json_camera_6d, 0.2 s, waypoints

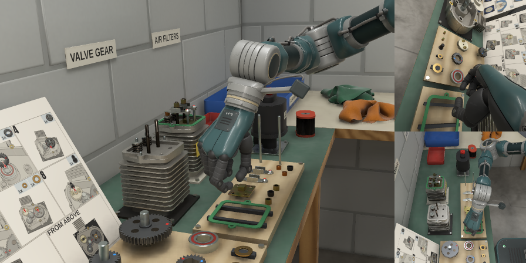R 65 97 799, 12 89 44, -67 40 -62, 7, tips 17 32 106, 18 62 108, 6 44 74, -10 40 66, -21 39 59. Base. Camera 1240, -5 -96 -28
{"arm": {"position": [0.065, 0.097, 0.799], "rotation": [0.730, 0.221, -0.647, -0.673, 0.395, -0.625], "gripper": 0.007, "thumb": [0.017, 0.032, 0.106], "index": [0.018, 0.062, 0.108], "middle": [0.006, 0.044, 0.074], "ring": [-0.010, 0.040, 0.066], "little": [-0.021, 0.039, 0.059]}, "base": [0.000, 0.000, 0.000]}

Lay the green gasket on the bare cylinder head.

{"arm": {"position": [0.072, 0.119, 0.806], "rotation": [0.830, 0.168, -0.533, -0.551, 0.397, -0.734], "gripper": 0.007, "thumb": [0.017, 0.031, 0.107], "index": [0.018, 0.063, 0.108], "middle": [0.006, 0.044, 0.074], "ring": [-0.010, 0.040, 0.066], "little": [-0.021, 0.039, 0.059]}, "base": [0.000, 0.000, 0.000]}
